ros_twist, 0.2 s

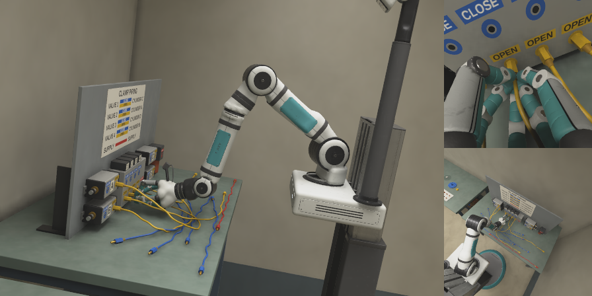R 691 76 42, 92 -10 -37, -38 -26 -89, 2, tips 0 -19 141, 9 -4 147, 0 -1 147, -6 4 150, -6 -5 146. Base. Camera 285 1620 565, 9 -98 -19, -98 -12 15

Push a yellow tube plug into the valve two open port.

twist: {linear: {x: -0.013, y: 0.002, z: -0.001}, angular: {x: 0.00, y: 0.00, z: 0.00}}
gripper: {position: 0.016}
thumb: {thumb_x: 0.000, thumb_y: -0.091, thumb_z: 0.067}
index: {index_x: 0.179, index_y: -0.060, index_z: 0.170}
middle: {middle_x: 0.117, middle_y: 0.159, middle_z: 0.179}
ring: {ring_x: -0.116, ring_y: 0.161, ring_z: 0.181}
little: {little_x: -0.183, little_y: -0.066, little_z: 0.169}
cmd_vel: {linear: {x: 0.000, y: 0.000}, angular: {z: 0.00}}
